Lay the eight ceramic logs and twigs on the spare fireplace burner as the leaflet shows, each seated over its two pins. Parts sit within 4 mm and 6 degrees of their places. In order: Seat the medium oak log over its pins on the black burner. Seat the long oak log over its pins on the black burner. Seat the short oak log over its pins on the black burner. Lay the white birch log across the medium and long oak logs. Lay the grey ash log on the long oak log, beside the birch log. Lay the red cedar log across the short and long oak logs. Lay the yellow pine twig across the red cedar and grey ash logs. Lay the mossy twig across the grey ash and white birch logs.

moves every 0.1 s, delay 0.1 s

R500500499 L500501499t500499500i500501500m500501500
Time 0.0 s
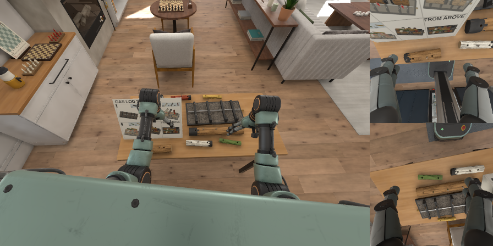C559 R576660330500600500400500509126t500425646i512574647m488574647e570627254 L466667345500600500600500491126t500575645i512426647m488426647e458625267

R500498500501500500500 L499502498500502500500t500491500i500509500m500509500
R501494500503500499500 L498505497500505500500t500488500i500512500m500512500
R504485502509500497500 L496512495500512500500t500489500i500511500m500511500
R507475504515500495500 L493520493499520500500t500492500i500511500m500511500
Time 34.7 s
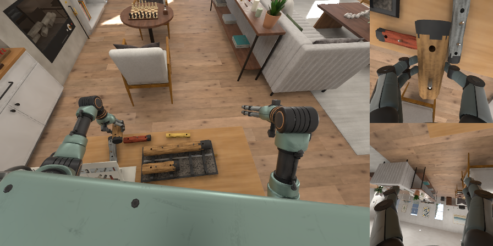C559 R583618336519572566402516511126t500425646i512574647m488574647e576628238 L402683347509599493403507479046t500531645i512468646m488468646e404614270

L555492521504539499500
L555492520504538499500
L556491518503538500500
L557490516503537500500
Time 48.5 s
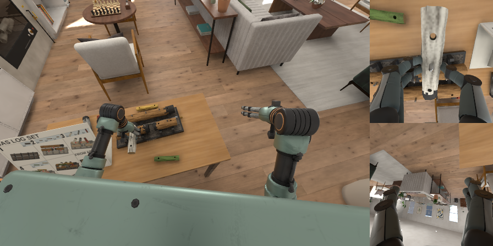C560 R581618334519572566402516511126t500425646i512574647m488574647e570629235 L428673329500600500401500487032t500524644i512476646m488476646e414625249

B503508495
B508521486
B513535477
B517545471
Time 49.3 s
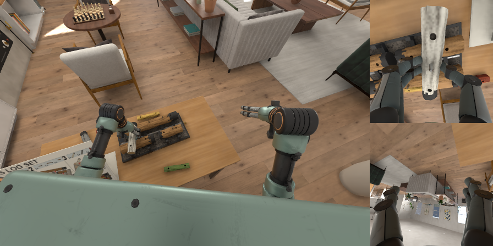C560 R581617334519572566402516511126t500425646i512574647m488574647e572629234 L428673329500600500401500488032t500524644i512476646m488476646e418625247

R506502496 B511531479
B505517489
R508499489
hold
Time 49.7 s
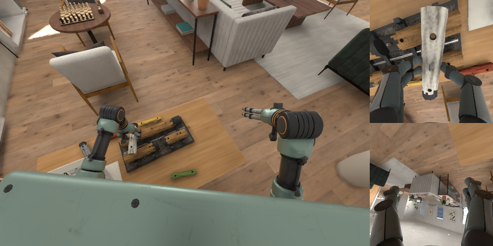C560 R583617330519572566402516511126t500425646i512574647m488574647e578628227 L431673325501600500401501488032t500524644i512476646m488476646e419625242

R506501497
hold
hold
hold
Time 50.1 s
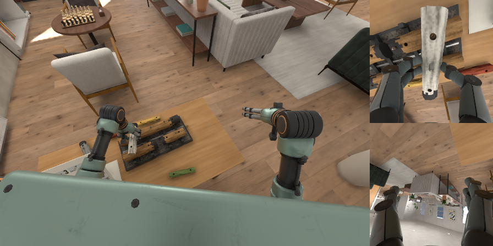C560 R582618332519572566402516511126t500425646i512574647m488574647e575628230 L429673327500600500401500488032t500524644i512476646m488476646e416625245

hold
hold
hold
hold
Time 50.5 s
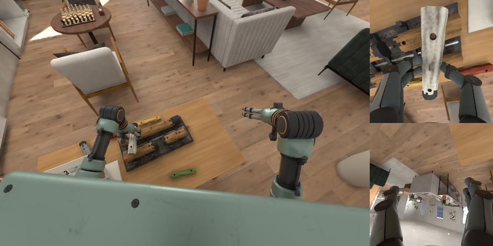C560 R582617331519572566402516511126t500425646i512574647m488574647e576628230 L430673326500600500401500488032t500524644i512476646m488476646e416625245

R500501499 L500506499
L500512499500500499500t500472488i500524491m500524491
L500513498
L500510497
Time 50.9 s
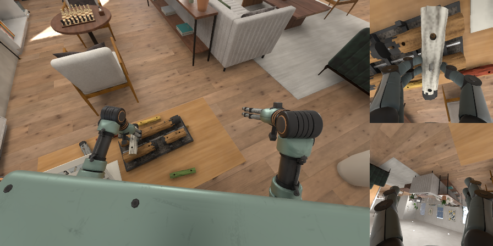C560 R582617331519572566402516511126t500425646i512574647m488574647e575628230 L430676326501600500401501488032t500524644i512476646m488476646e417625244

L500509497501500500500
R502501498 L500509498
L499510498
L499510499
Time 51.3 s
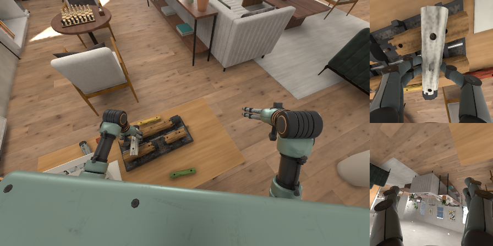C560 R582617331519572566402516511126t500425646i512574647m488574647e575628230 L430680326501600501401501488032t500524644i512476646m488476646e418626243

L499509499
L499506498
L499503498
hold
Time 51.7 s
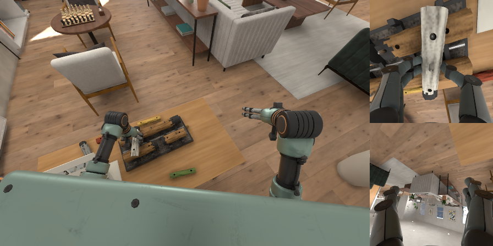C560 R582617331519572566402516511126t500425646i512574647m488574647e576628230 L430683326501600501401501488032t500524644i512476646m488476646e419626243

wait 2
Lt500485495i500513496m500513496
L499500498t500501500i500501500m500501500
L499496498t500501500i500499500m500499500
L499491498t500502500i500497500m500497500
L498479499t500503500i500497500m500497500
